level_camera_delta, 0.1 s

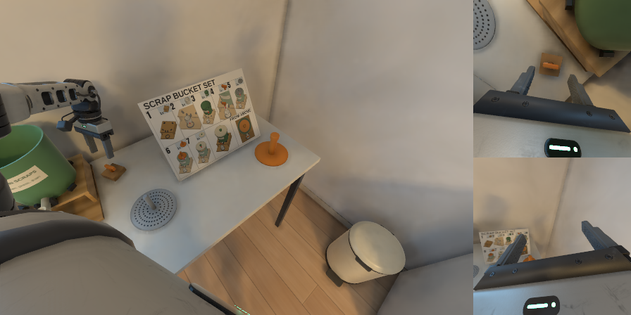R 315 -104 158, -17 7 98, 88 -43 18, 110. L -475 467 437, -10 96 -27, -93 0 36, 66. Base. Head 26 49. Camera 580, 0 75 66, 100 0 0

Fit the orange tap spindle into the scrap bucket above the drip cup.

R500500500 L500507498500499500500 B500500500 E499500
